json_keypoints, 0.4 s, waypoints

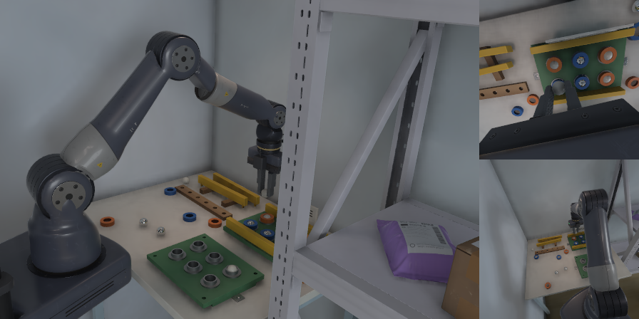R 571 -220 932, 1 0 -100, -20 -98 0, 23. Base. Camera -501 -753 1481, 81 47 -36, 52 -85 5
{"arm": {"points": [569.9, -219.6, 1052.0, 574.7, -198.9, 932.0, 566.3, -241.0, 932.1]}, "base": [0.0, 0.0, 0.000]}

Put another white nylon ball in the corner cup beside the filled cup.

{"arm": {"points": [470.9, -230.1, 1052.8, 473.1, -220.6, 932.8, 468.6, -240.1, 932.8]}, "base": [-0.2, 0.1, 0.000]}
